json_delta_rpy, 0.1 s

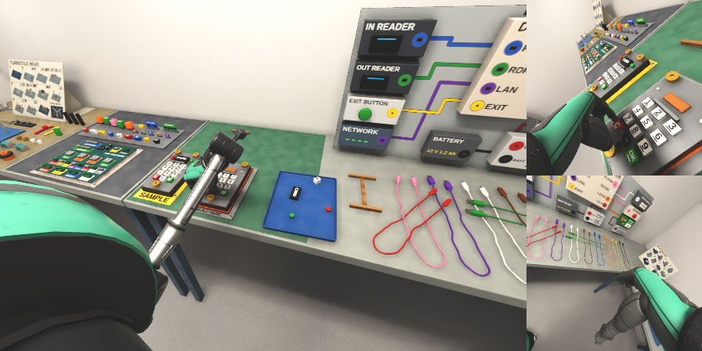R 288 -398 363, -1 1 -100, 94 -34 -1, 96, tips 15 -12 123, 21 106 124, 4 106 125, -13 107 122, -28 104 102. L 411 471 49, 4 6 -100, 15 -99 -6, 5, tips 16 -33 124, 16 -62 125, 7 -45 63, -10 -43 56, -22 -42 51. Base. Camera 96 47 505, 64 43 -64, 54 -84 -3

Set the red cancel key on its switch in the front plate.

{"left": {"position": {"x": 0.4, "y": 0.3, "z": 0.1}, "rotation": {"roll": -0.5, "pitch": 0.3, "yaw": 0.0}, "thumb": {"thumb_x": 0.0, "thumb_y": 2.3, "thumb_z": 0.5}, "index": {"index_x": -0.1, "index_y": -2.1, "index_z": 0.5}}}
